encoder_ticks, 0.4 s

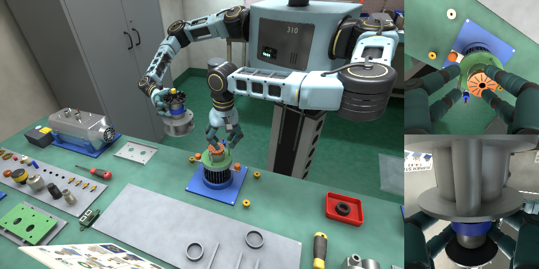R joints 62 70 -89 94 2 61 -28, 461 -171 285, 11 99 0, -99 11 0, 41, tips 18 -29 130, 19 28 130, -19 25 130, -19 -26 130. L joints 88 23 -94 102 -93 85 43, 423 21 216, 0 0 -100, 81 -58 0, 28, tips 18 23 130, 19 -22 129, -19 -22 130, -19 22 130. Torso joints 785. Base. Camera 825 423 693, -49 -62 -61, -75 66 -8
2752,2848,1038,3119,2076,2739,1727,41,18,-29,130,19,28,130,-19,25,130,-19,-26,130,3049,2309,978,3207,989,3018,2541,28,18,23,130,19,-22,129,-19,-22,130,-19,22,130,785,0,0,2048

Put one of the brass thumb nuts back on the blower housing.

2726,2806,1044,3262,2082,2557,1695,26,18,-5,123,20,-10,111,-18,-9,114,-18,8,114,3018,2509,935,3282,951,2952,2521,35,18,26,132,19,-25,131,-19,-25,131,-19,26,131,785,0,0,2048
